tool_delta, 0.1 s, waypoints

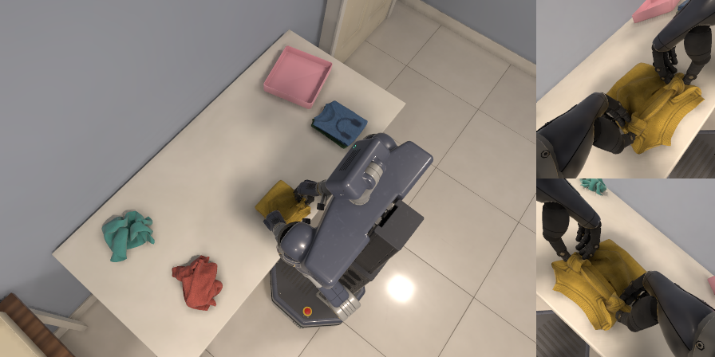R 189 1714 662, -6 99 -12, -90 0 44, 18, tips 15 30 125, 21 63 127, 4 63 125, -12 61 122, -28 64 110. L 86 1713 557, 12 99 7, 48 0 -88, 19, tips 15 -30 124, 21 -64 125, 4 -63 125, -12 -61 122, -28 -65 110. Base. Camera 1747, 2 91 41, 100 -2 0

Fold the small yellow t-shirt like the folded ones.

R503492500503500500506t500498500i500506498m500502500r499504500l501503499 L502508502496500499503t500502500i500498500m500498500r500496500l500499500 B500499500
